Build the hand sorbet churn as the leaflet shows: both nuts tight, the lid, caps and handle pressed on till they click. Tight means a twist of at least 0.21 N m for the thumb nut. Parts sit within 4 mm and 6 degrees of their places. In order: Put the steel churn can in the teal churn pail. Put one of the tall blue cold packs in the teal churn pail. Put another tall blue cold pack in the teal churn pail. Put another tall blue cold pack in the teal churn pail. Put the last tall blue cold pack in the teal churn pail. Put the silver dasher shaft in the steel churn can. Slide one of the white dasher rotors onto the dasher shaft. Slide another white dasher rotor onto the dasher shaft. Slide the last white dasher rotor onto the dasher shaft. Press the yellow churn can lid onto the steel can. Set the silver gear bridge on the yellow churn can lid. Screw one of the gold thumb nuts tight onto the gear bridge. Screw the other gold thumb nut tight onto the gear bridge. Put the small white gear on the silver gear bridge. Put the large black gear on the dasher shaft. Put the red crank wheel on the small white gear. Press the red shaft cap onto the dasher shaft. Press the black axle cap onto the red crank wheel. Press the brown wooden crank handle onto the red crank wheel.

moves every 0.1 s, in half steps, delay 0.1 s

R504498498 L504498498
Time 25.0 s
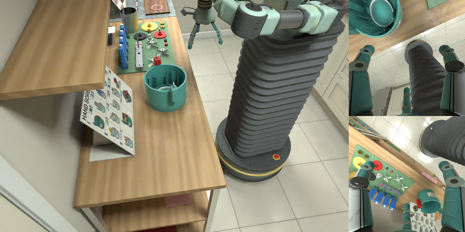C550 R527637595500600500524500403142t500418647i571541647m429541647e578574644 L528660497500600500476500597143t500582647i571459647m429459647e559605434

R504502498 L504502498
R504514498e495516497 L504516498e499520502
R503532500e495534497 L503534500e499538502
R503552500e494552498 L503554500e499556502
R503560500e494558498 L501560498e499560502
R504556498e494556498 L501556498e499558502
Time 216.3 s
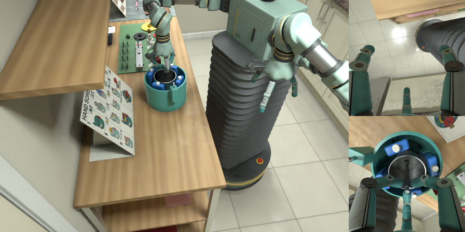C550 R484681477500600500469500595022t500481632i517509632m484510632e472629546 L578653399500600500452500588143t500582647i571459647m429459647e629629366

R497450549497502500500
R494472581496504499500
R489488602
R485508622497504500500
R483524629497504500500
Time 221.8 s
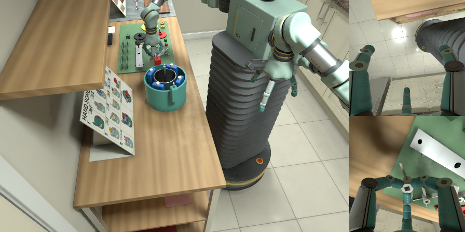C550 R466709541499600499494501600018t500484631i515509631m485509631e491643607 L578652399500600500452500588143t500582647i571459647m429459647e628629366

R531392429499520502500
R533394421497522500500
R534398416497522500500
R536404410498522499500
R537410406500522500500
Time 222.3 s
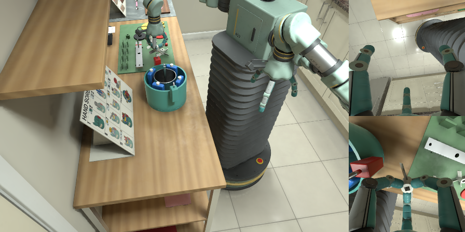C550 R472689526498600498508502600018t500484631i515509631m485509631e484638598 L578652399500600500452500588143t500582647i571459647m429459647e628629366

R538420400500522500500
R539430393498522499500
R540442387498522499500
R539456381500522497500
R538472380501522498500
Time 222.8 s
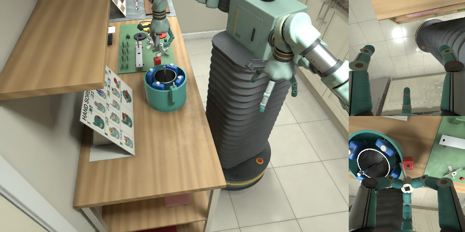C550 R481672500498600498526502597018t500484631i515509631m485509631e474628569 L578652399500600500452500588143t500582647i571459647m429459647e628629366

R534486382501522498500
R527498395501518498500
R522506410500516497500
R515512433500512497500
R509510452498508499500
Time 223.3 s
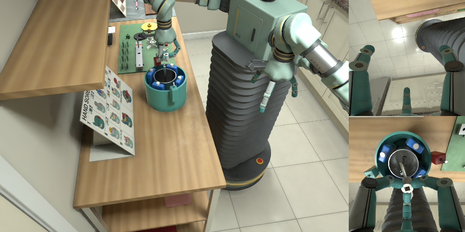C550 R487672479500600500538500592018t500484631i515509631m485509631e472627548 L578653399500600500452500588143t500582647i571459647m429459647e629629366

R504506476
hold
R502498501t500517487i478486481m523485479
hold
hold
hold
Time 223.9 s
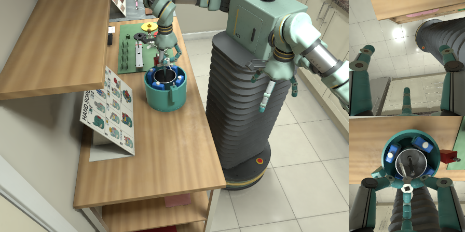C550 R488673474500600499540501592018t500484631i515509631m485509631e472628541 L578652399500600500452500588143t500582647i571459647m429459647e629629366

hold
R501498506
hold
hold
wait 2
R493500510500508500500
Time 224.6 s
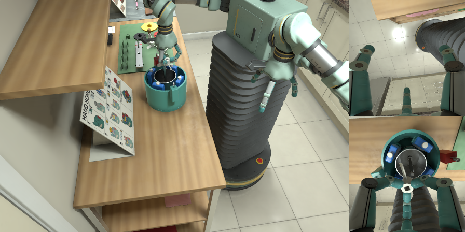C550 R488673474500600499540501592018t500484631i515509631m485509631e472628542 L578653399500600500452500588143t500582647i571459647m429459647e629629366

R484500516502516501500
R479500519502520501500
R482500519502516501500
R489502512500510500500
R495506507
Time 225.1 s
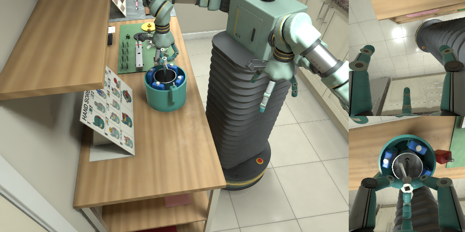C550 R484673477499600500550500587018t500484631i515509631m485509631e472629545 L578652399500600500452500588143t500582647i571459647m429459647e629629366

R500508503
R500508503
R502508504
R502508504
R502508504
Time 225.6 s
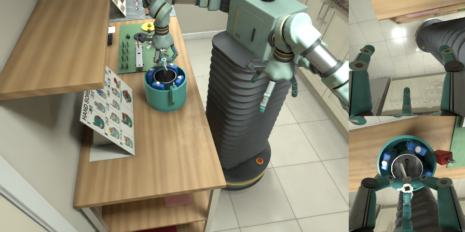C550 R484676477500600500550500586018t500484631i515509631m485509631e472630545 L578653399500600500452500588143t500582647i571459647m429459647e629629366

R500506503
R500506503
R500506503
hold
hold
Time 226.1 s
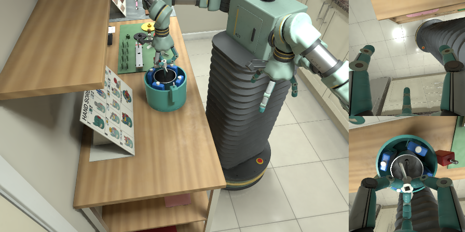C550 R484678477499600500550500586018t500484631i515509631m485509631e472631545 L578653399500600500452500588143t500582647i571459647m429459647e629629366

hold
R502516504
R502536504
R502560504e496554499
R500572503e499560502
R500574503
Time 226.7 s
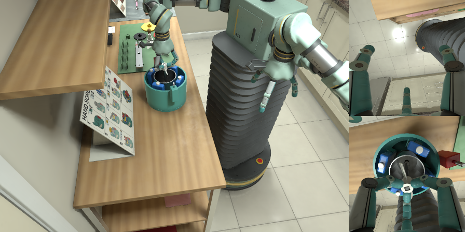C550 R484685477499600500550500586018t500484631i515509631m485509631e471639545 L578653399500600500452500588143t500582647i571459647m429459647e629629366

R500568503
R502552504
R502538504t500517486m522484479
R502522504
hold
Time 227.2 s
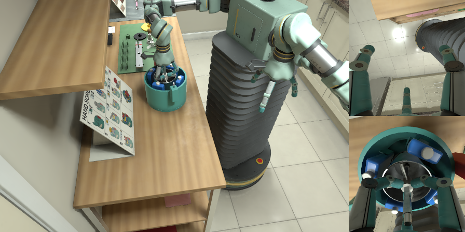C550 R484697477500600500550500586018t500484631i515509631m485509632e472646546 L578653399500600500452500588143t500582647i571459647m429459647e629629366

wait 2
Rt500514490i483489487m518488485
Rt500505497i493496496m507495496
Rt500499500i501500500m499500500
Rt500498500i502501500m498501500
Rt500497500i503502500m497502500
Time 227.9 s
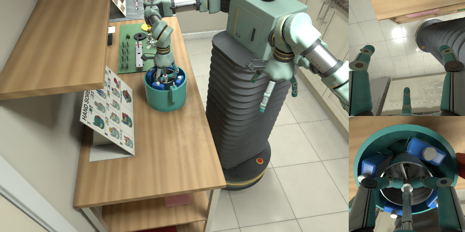C550 R484698477499600500550500586019t500483631i515509632m484509632e472646546 L578653399500600500452500588143t500582647i571459647m429459647e629629366

Rt500496500i503502500m497502500
hold
Rt500497500i502501500
hold
Rm499501500
Rt500499501i501501501m498501500
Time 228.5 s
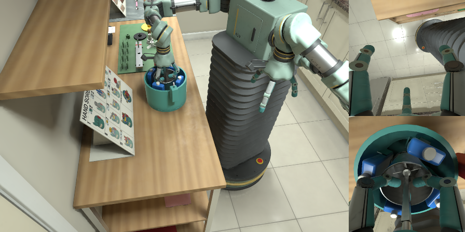C550 R484698477499600500550500586029t500478632i519511632m481511631e472646546 L578653399500600500452500588143t500582647i571459647m429459647e629629366

hold
Rt500499501
Rt500498501i502501501m498501501
R500496503
R500482503
R500466503
R500442503i501501500
R502426504
R502412504
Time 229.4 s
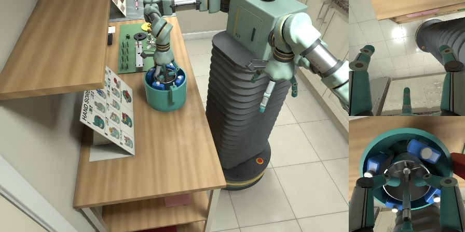C550 R484692477499600500550500586032t500476632i521512632m479512632e471641546 L578653399500600500452500588143t500582647i571459647m429459647e629629366

R501412506t500498500i501501500m499501500
R499422516500504500500
R496438534500510500500i501501500m499501500
R493458559500518500500
R490476584498524499500
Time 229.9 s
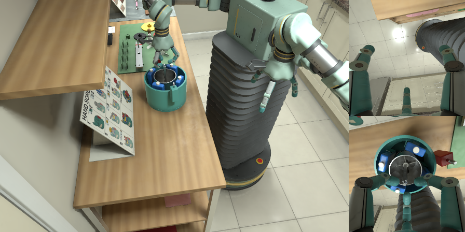C550 R483676480499600500553501585035t500474632i522513632m478513632e472630550 L578653399500600500452500588143t500582647i571459647m429459647e629629366

R489494607498530499500e506516599
R489508624498534499500
R492522634500536500500
R492530636500536500500
R492538634501536498500
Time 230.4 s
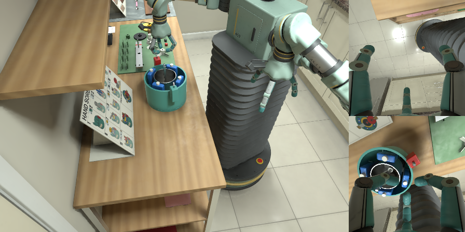C550 R480676504499600499572501570036t500474632i522513632m478513632e475635576 L578652399500600500452500588143t500582647i571459647m429459647e629629366

R493542632501536498500
R493548629501534498500
R494552627502534501500
R495556626502534501500
R495558626500534500500
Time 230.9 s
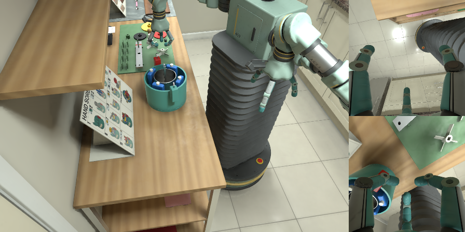C550 R478687532500600499587501549036t500474632i522513632m478513632e488641604 L578652399500600500452500588143t500582647i571459647m429459647e629629366

R494562623501534498500
R494564620501532498500
R496570614503532500500
R496570607502530501500
R499568592502526501500
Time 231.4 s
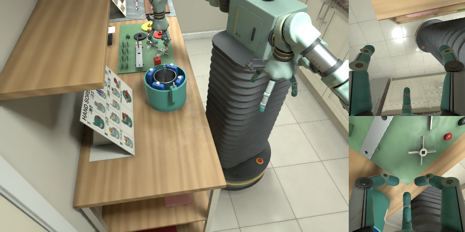C550 R476702558501600500597500525036t500474632i522513632m478513632e507641623 L578652399500600500452500588143t500582647i571459647m429459647e629629366

R498562577502520501500
R500550556500514500500
R500538539500510500500
R501520520
R501508508
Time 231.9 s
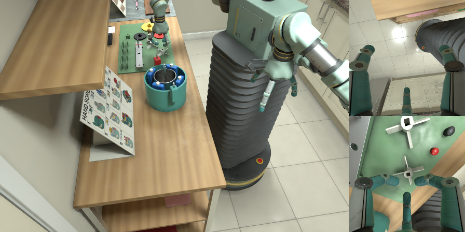C550 R475714572501600500599499512036t500474632i522513632m478513632e514639629 L578652399500600500452500588143t500582647i571459647m429459647e628629366

hold
hold
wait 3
R502498497
hold
hold
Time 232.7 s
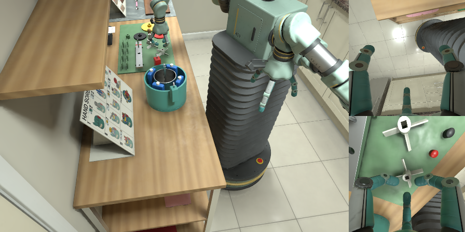C550 R475714572500600500599500512036t500474632i522513632m478513632e514640628 L578652399500600500452500588143t500582647i571459647m429459647e628629366

R503496500
hold
hold
R503512502
R503528502499500502500
R503542502
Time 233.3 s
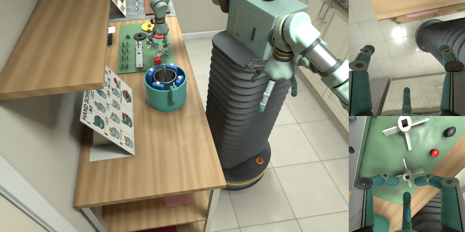C550 R475716572500600500599500512036t500474632i522513632m478513632e514640628 L578652399500600500452500588143t500582647i571459647m429459647e628629366

R504546501
R504540501
R503530500
R503516500
hold
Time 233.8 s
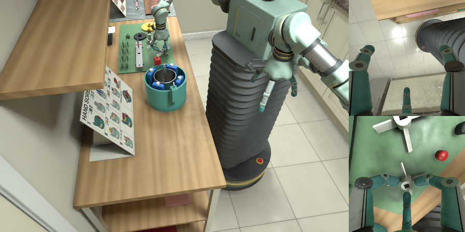C550 R475725572500600500599500512036t500474632i522513632m478513632e513642627 L578652399500600500452500588143t500582647i571459647m429459647e628629366

hold
Rt500505500i497498500m503498500
Rt500512500i490494500m510494500
R500496500t500505498i494496497m506496497
Rt500501500i498499500m502499500
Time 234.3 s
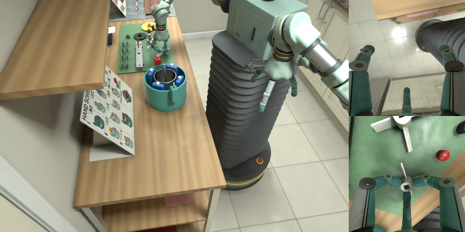C550 R476725572500600500599500512021t500482632i516510632m484509632e513642627 L578652399500600500452500588143t500582647i571459647m429459647e628629366

Rt500501498i495497497m505497497
R502498501t500510494i485491490m516491490
Rt500517488i476486480m524487480
Rt500518487i476486478m524487478
Ri476487478
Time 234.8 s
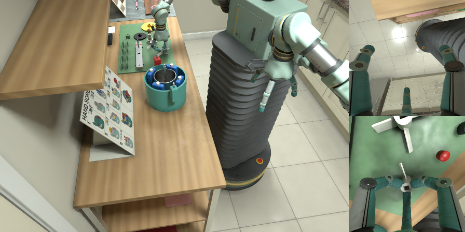C550 R475725572500600500599500512018t500482631i515508631m485508631e513642627 L578652399500600500452500588143t500582647i571459647m429459647e628629366

hold
hold
Rm524486478
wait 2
R503482500
R502464497
R505444482500496500500
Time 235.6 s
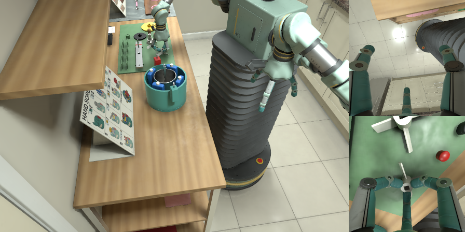C550 R475724572500600500599500512018t500482631i515508631m485508631e513641628 L578652399500600500452500588143t500582647i571459647m429459647e628629366

R510432461501490498500
R515420437501482496500
R517414417502476494500
R519412403501472491500
R520414395501470491500
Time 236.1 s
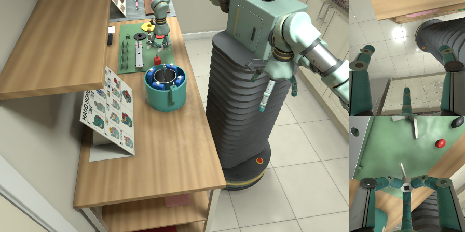C550 R478708561502600500597498523018t500482631i515508631m485508631e506643622 L578652399500600500452500588143t500582647i571459647m429459647e628629366

R524416390500468493500e409504417
R525420388499466494500
R526424386499466494500
R527426385498464496500
R524430382498464499500
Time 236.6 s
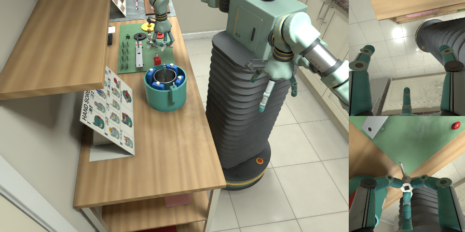C550 R483691537507600502589493546018t500482631i515508631m485508631e487642602 L578652399500600500452500588143t500582647i571459647m429459647e628629366

R525432381497462500500
R523436380497462500500
R523440377496462502500
R518446373496460502500
R515454371497460505500
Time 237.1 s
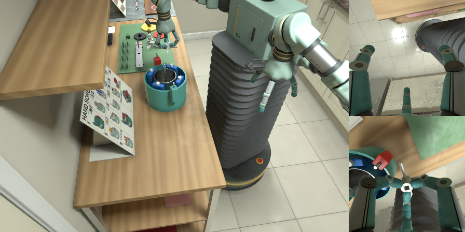C550 R488677511505600502572495569018t500482631i515508631m485508631e474635574 L578652399500600500452500588143t500582647i571459647m429459647e629629366

R509466372497460505500
R503476377497462505500
R496488390498466503500
R492498407498470503500
R492504431498478503500
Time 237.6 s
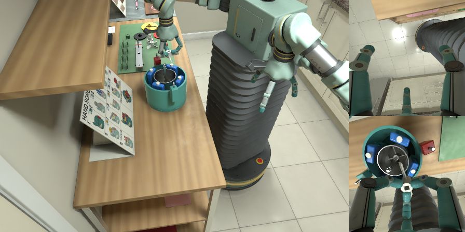C550 R489671486502600502551497586018t500482631i515508631m485508631e472628551 L578653399500600500452500588143t500582647i571459647m429459647e629629366

R493504451498484503500
R496502475
hold
hold
hold
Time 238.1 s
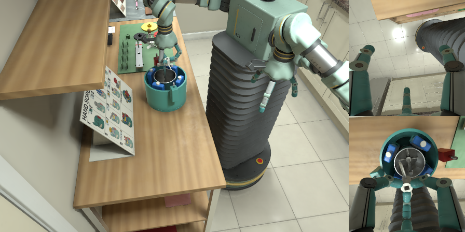C550 R488673475501600502541498591018t500482631i515508631m485508631e472627541 L578652399500600500452500588143t500582647i571459647m429459647e629629366

hold
hold
hold
R501498506
hold
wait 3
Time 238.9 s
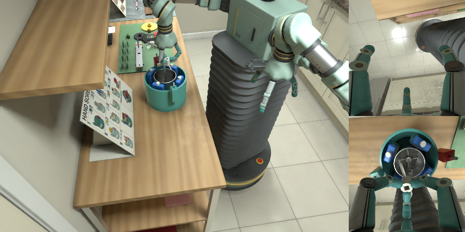C550 R488673475501600501541499591018t500482631i515508631m485508631e472627542 L578653399500600500452500588143t500582647i571459647m429459647e629629366

R491500509500502500500
R484500513500506500500
R479502517500508500500
R481500516498508499500
R489504512
R497504508
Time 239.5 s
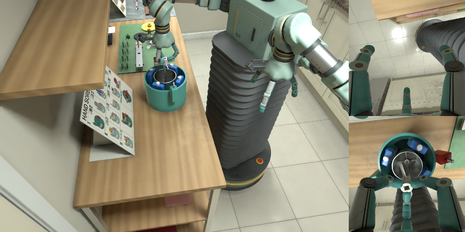C550 R484673477501600501545499589018t500482631i515508631m485508631e472628545 L578653399500600500452500588143t500582647i571459647m429459647e629629366

R502506504
R502506501
R500508503
R500508503
R502508504
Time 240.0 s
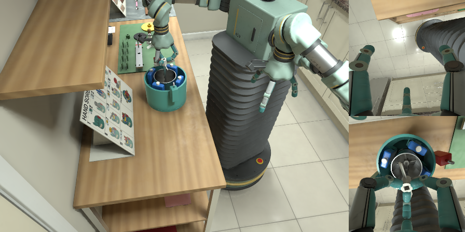C550 R484675477501600501546499589018t500482631i515508631m485508631e472629545 L578653399500600500452500588143t500582647i571459647m429459647e629629366

R502508504
R500508503
R500506503
R500504503
hold
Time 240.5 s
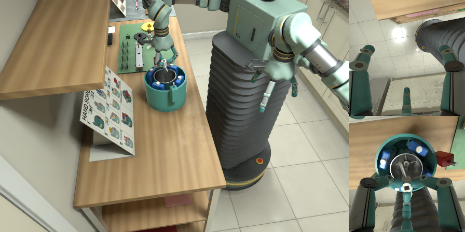C550 R484677477501600501546499589018t500482631i515508631m485508631e472631545 L578653399500600500452500588143t500582647i571459647m429459647e629629366

hold
hold
R502514504
R502534504
R502560504e497550500
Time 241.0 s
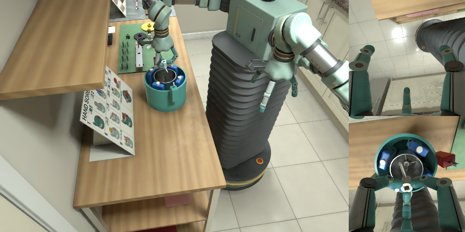C550 R484679477501600501546499589018t500482631i515508631m485508631e472631545 L578652399500600500452500588143t500582647i571459647m429459647e629629366

R500574503e500558497
R500576503e500560500
R502566504
R502552504
R502538504
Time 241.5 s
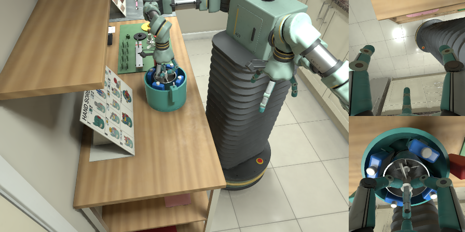C550 R484695477501600501546498589018t500482631i515508631m485508631e472643546 L578653399500600500452500588143t500582647i571459647m429459647e629629366

R502522504
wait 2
R500498503
hold
Rt500513491i481489484m519488484
Rt500505498i493496496m507495496
Rt500499500i501500500m500501500
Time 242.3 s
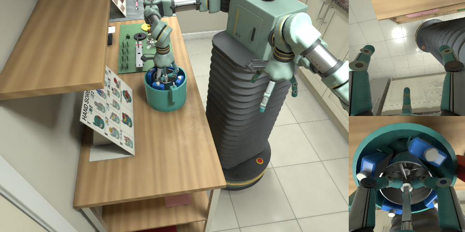C550 R484698477501600501546499589018t500482631i515508631m485508631e472646546 L578653399500600500452500588143t500582647i571459647m429459647e629629366

Rt500498500i502501500m498501500
Rt500497500i503502500m497502500
Rt500496500i503502500m497502500
hold
Ri502501500m498502500
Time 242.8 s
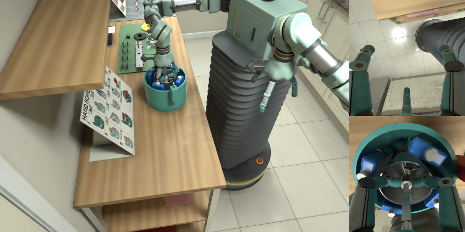C550 R484698477501600501546499589027t500478632i518510632m482510632e472646546 L578653399500600500452500588143t500582647i571459647m429459647e629629366

Ri502501500m498501500
hold
Ri502501501
R500498503
Ri502502502m499501501
Rt500499501
R500496503i502502501m498501501
R502484504
R501466506
